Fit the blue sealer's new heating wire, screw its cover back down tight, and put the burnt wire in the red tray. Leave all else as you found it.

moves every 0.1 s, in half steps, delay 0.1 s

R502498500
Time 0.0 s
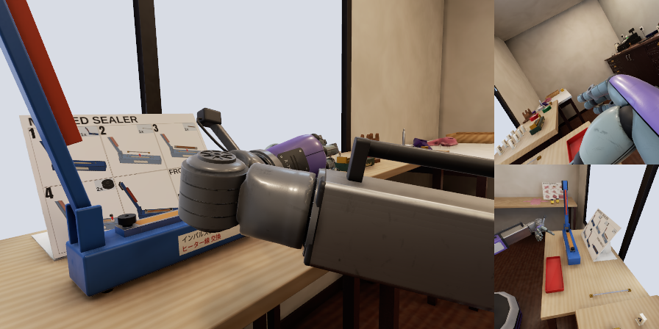C508 R518516379503520598596471503093t515490622i521603619m504605623r487605619l472601598e515523323

B505502500
B515506500
B524510500
B524510500
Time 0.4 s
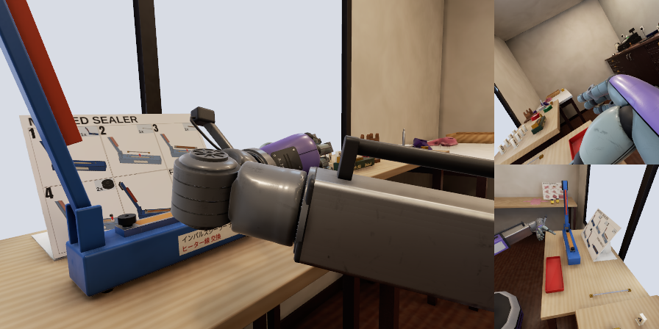C508 R514516381503520598596471503093t515490622i521603619m504605623r487605619l472602598e512523324

B514505500
hold
hold
hold
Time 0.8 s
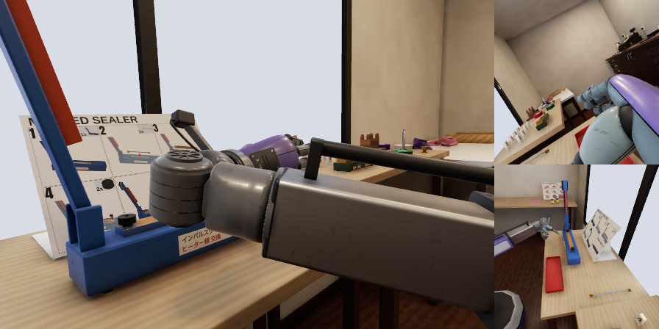C508 R509516384503520598596471503093t515490622i521603619m504605623r487605619l472602598e506523328

hold
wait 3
Rr500499500
Ri501500500m501500500r500485503l500495503
Ri502500500r500456498l502473507
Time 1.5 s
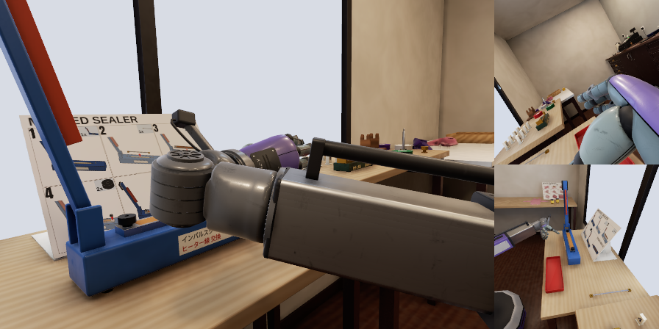C508 R509516384503520598596471503093t515490622i521603619m504605623r487605620l472601598e506523327

Rm502500500r503434474l506447497
Ri502500500r504443459l509440476
Rr504469465l508458469
Rr502490478
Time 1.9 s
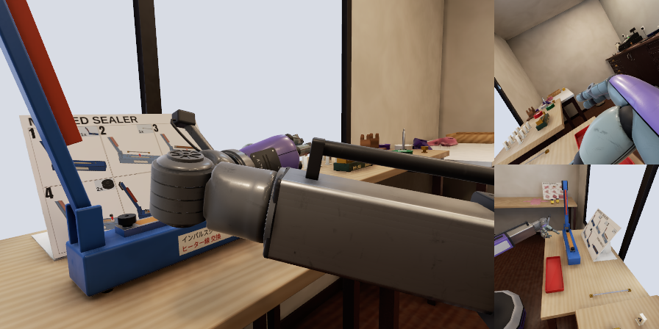C508 R509516384503520598596471503093t515490622i524603619m506605623r490536593l478543592e506523327

Rr500498494l502494487
R502496502t500502500i500499500m500499500r500498494l502498493
R506486511492498501500t500505500i500496501m500495500
R510472522484494499500t500508500i500493502m500492500
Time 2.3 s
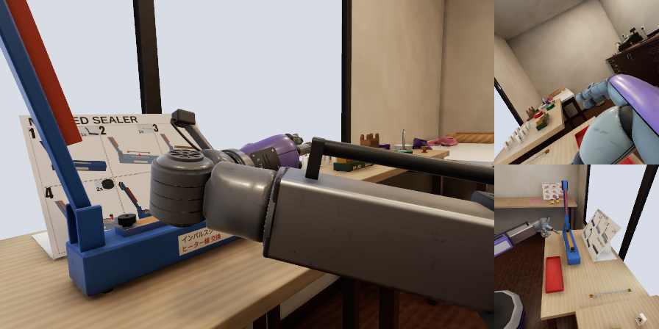C508 R509516384503520598596471503093t515491622i524603619m506605623r491531580l481533572e506523328

R512460533476490498500t500510500i500491503m500489500r500500499
R511460541470486497500t500511500i500491503m500489500
R508464544468482496500t500511500i500491502m500489500
R506472544469482494500t500511500i500491501m500489500
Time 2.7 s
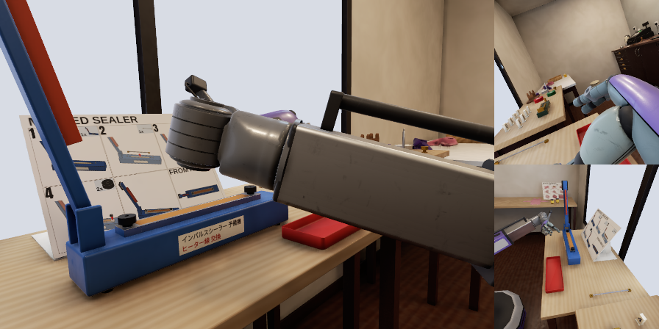C508 R511509391496538592594471517075t515503622i524593622m506592623r491531578l482533570e510511332

R503480539469480492500t500509500i500491501m500488500
R499486536469478490500t500507500i500490500m500489500
R498492534472476489500t500506500i500490500m500495500
R496496534474476489500t500505500i500497500m500496500
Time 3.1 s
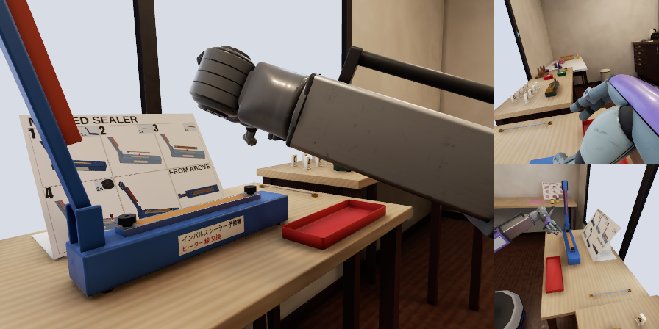C508 R510507399486559580589472537052t515513622i524581623m506579623r491531578l482533570e516498339

R494500531474476489500t500505500i500498500
R492502531474476489500t500499500i500497500m500496500
R491506529474474487500t501516496i499487498m500489497r500499497l501499498
R489508528476474487500t500498500i500498500m501500500r500500499l501500500
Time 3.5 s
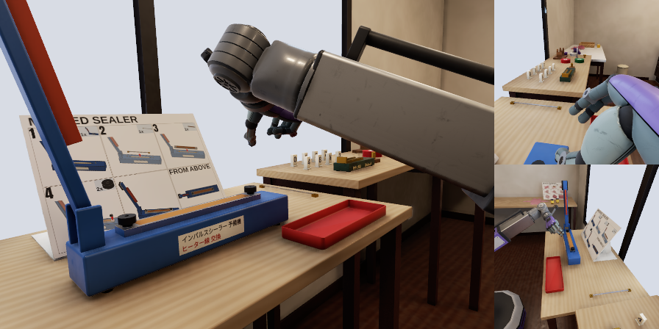C508 R508508405479574564578473557044t515517622i524576623m506575623r491531578l482533570e520491346

R489510526476474487500t499500500i500502500m500503500l500500501
R487514526476474486500t499494501r500501501
R487516526476474486500
R487520526476474486500
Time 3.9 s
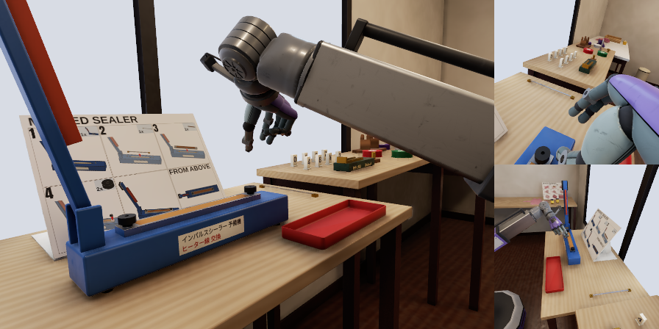C508 R505511410477586545563478575042t515519622i524576623m506576623r491532578l481532570e522487354

R487522526477476484500l501500500
R487526526477478484500
R487528524475480483500
R489530525473482481500
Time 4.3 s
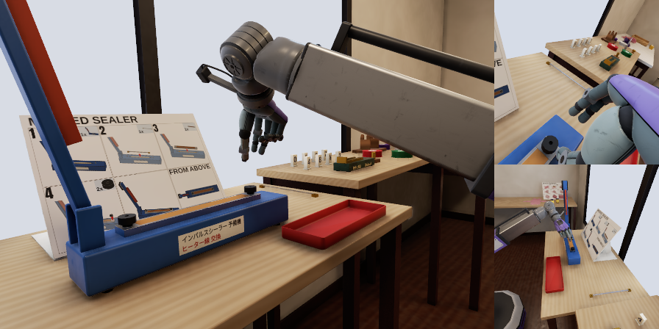C508 R502517415482595526547485587042t515519622i524576623m506576623r491532578l482532570e521485363

R490532523473484479500
R490534521475488479500
R493528515479492482500
R498518510484496487500
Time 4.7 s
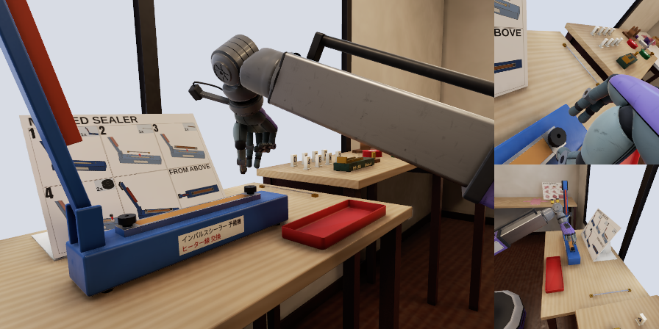C508 R499525419495600506536496593042t515519622i524576623m506576623r491532578l482532570e516486375

R501508504489500492500
R502500502496500497500
R502498500
hold
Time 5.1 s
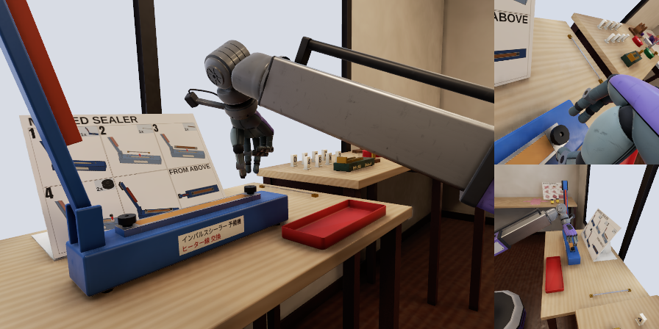C508 R499527420500600500535500594042t515519622i524576623m506576623r491532578l482532570e512486379

hold
hold
R504496499
R506496499
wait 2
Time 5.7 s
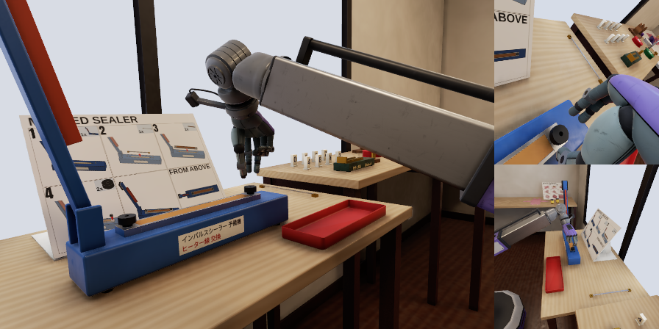C508 R500526419500600500535500594042t515519622i524576623m506576623r491532578l482532570e513486379

hold
R503508505t500502500i500498500m500498500
R506520509500502500500t501505500i500497500r500499499
R506530509t500501500i500499500m500499500
R505534505t500502500i500499500m500499500
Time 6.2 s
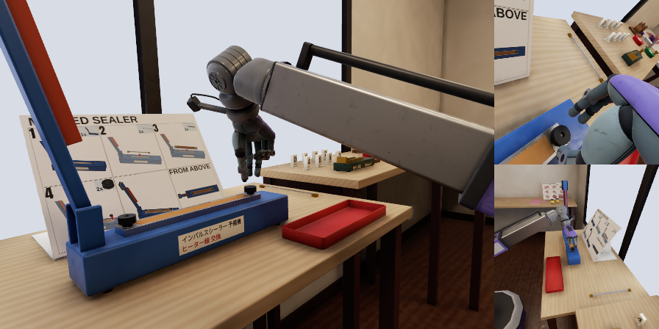C508 R500529421500600500536500593038t515521622i524574623m506575623r492531578l482532570e513488380

R504532503t500508498i499495499m500495499r500499498l501500498
R504524501t500502500i500497500m500498500r499500500l500500501
R504512499t500504500i500494500m500495500
R502504498t500501501i500493500m500494500r500501501
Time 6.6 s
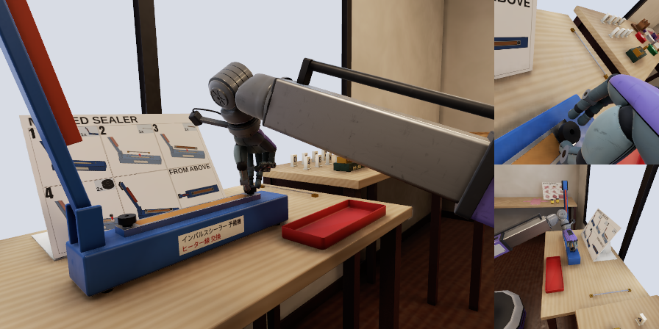C508 R500536421500600500536500593031t515526621i523571623m506572622r491531577l482532570e514494381

Ri500496500m500496500
R502498500t500503500i500496500m500496500
Rt500503500i500501500m500497500
R502498500500486500500t500504500m500496500
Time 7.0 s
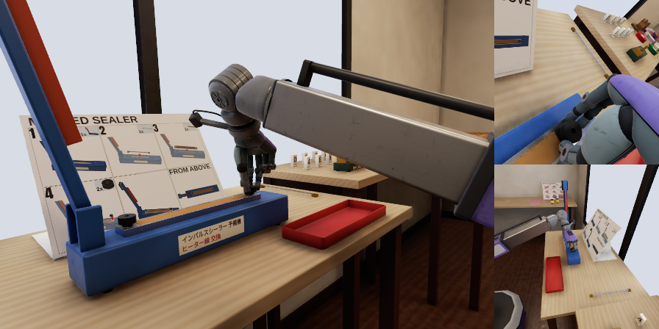C508 R500536421500600500536500593024t515527622i524566623m506566622r491532579l481532571e514494380

R502498500500446500500t500504499i500498500m501500500r500499499l501500499
R502498500500410502500t501508498i499494499m500498499r500499496l501500497
R504496501500392502500t500512496i499492499m500495498l502499496
R506496501502388502500t499513495i499493498m500493497r500499496l502499496
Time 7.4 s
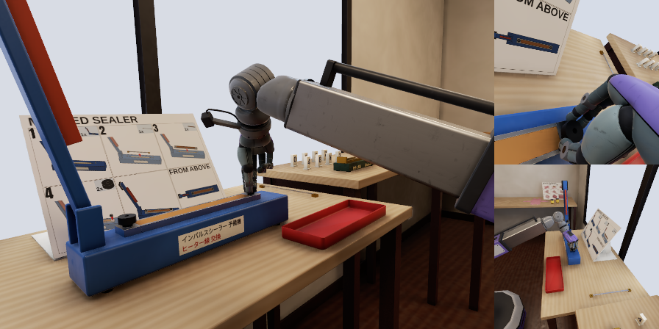C508 R500536421500600499492501600021t517529622i523564623m506565622r492531577l482532569e522495380

R506496501502388502500t499515495i499493498m500493497r500499496l502500496
R506496501500388502500t499516494i499492498m500492497r500499496l502500496
R504496503500388502500t499517494i499491498r500499496l501499496
R504496503500388502500t499511496i499494499m500494498r500499498l501500499
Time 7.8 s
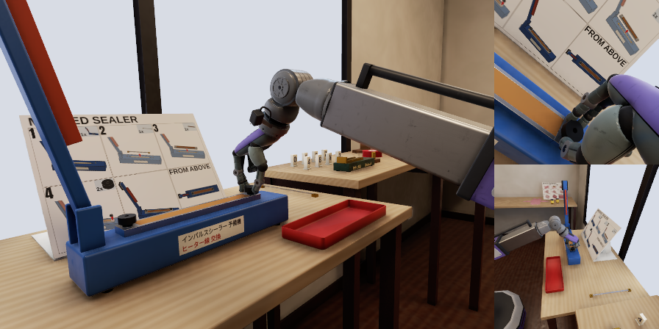C508 R500536421501600500423501563019t517530621i523564623m506565622r492530573l484531564e539495388

R504496503500388502500t500503500i500499500m500499500r500500501l500500502
R504496503497414504500t500499500i500501500m500501500r500501502
R504496503498494502500i500501500
R504498501498570500500t499499500i500501500m500501500
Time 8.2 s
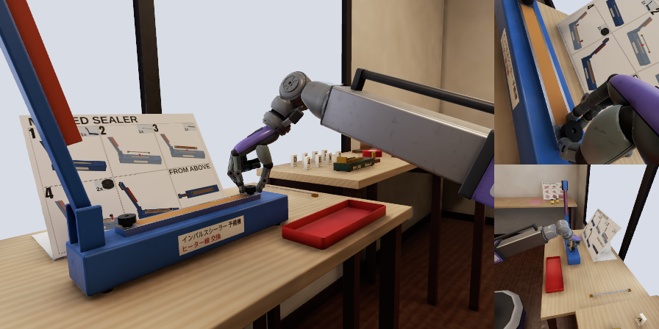C508 R500536421500600500400500503022t518528622i524565623m506566622r492530574l483531564e543495405

R502496498500606500500i500501500m500502500l500500501
R502496500502612500500t500499500
R502498500502612500500i499500499
R502498498502614500500t500502499i499499499m500499499
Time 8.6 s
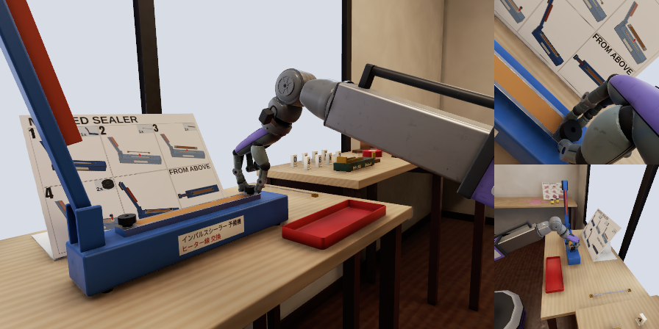C508 R500536421500600499428500569025t517527622i524567623m507568622r492530574l483531565e541495391

R500498498502614500500i500499500m500498500
R500498500502614498500t498502501i500503501m500499501r499501504l499502506
R502498500500612498500t498498501m500497501
R500496500500586498500t499500500i501500500m500501500
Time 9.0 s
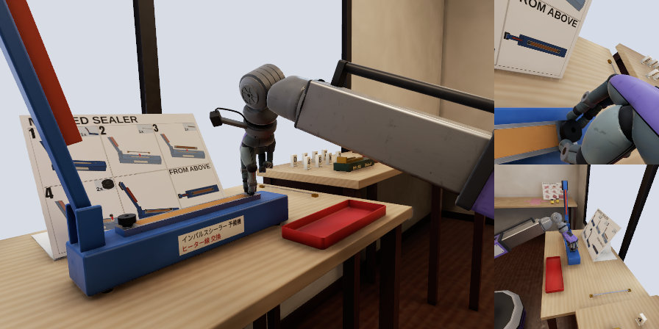C508 R500536421499600500499500600025t515527622i523568623m507566623r491531576l482531568e526495380

R500496502502508498500t501509497i500494499m500497499r500500499l500501500
R502498500500432498500t502517494i499490498m499493497r500499496l501499496
R506498499500396500500t502521493i498489498m499491497l502499496
R506496501500388500500t501519493i499492498r500499496l502499496
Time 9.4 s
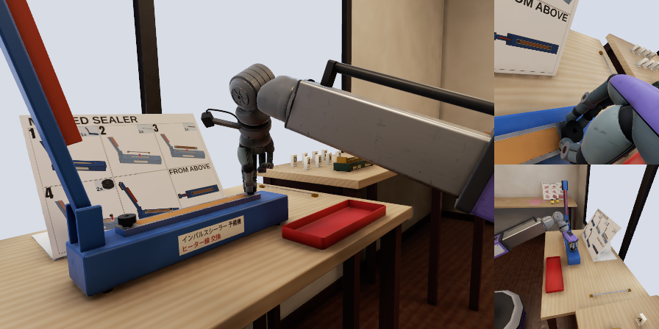C508 R500536421500600500493500600020t517530621i523564623m506565622r491531576l482532568e522495379

R506496503500386500500i499491498m500490497r500499496l502500496
R504496503500386502500t499518493m500490496r500499496l501499496
R504496503500386502500r500499496l501499496
R504496503500388502500t499512496i499494499m500494498r500500498l501500499
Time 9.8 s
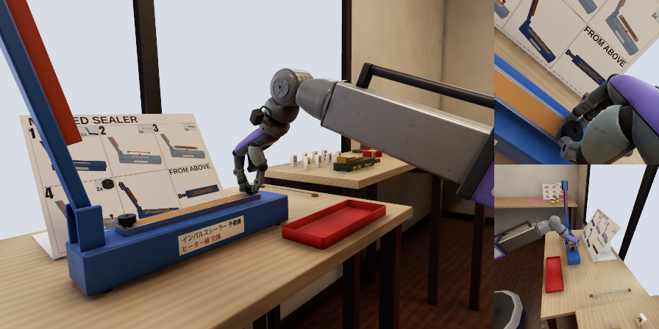C508 R500536421501600500423501564019t517530621i524564623m506564622r491530572l484531563e539495388

R504496503500386502500t500503499i500499500m500499500r500500501l500501501
R504496503497414504500t500499500i500501500m500501500r500501502l500500502
R504496503498494502500l500500502
R502498500498568500500t499500500i500501500m500501500
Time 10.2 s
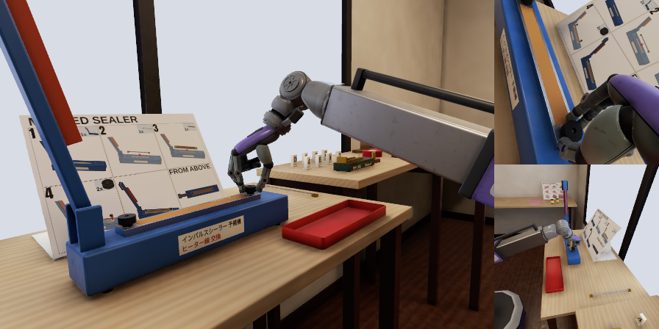C508 R500536421500600500400500504022t519529622i524565623m506566623r491530573l484531563e544495405

R502498498500606500500t499500500i500501500m500501500
R502498500502612500500t500499500i500502500m500502500
R502498500502612500500
R500498500502612500500t500501499i499499499m500500499
